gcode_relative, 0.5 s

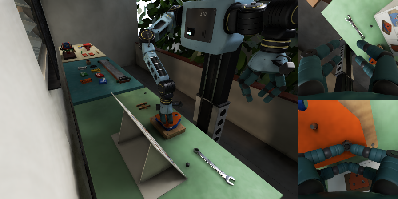R 343 73 62, 0 1 -100, 38 93 1, 8, tips 19 -14 109, 19 10 109, -19 5 107, -19 -5 107. L 261 430 382, 0 0 -100, 79 -61 0, 30, tips 19 23 131, 19 -23 131, -19 -23 131, -19 23 131. Base. Camera 746 645 620, -41 -76 -50, -88 48 -2

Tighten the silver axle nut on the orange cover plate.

T1 G91 G1 X-15.4 Y-10.8 Z0.0 A0.1 B0.6 C-56.3 S0.0
T2 G91 G1 X0.0 Y0.0 Z0.0 A0.0 B0.0 C0.0 S29.9
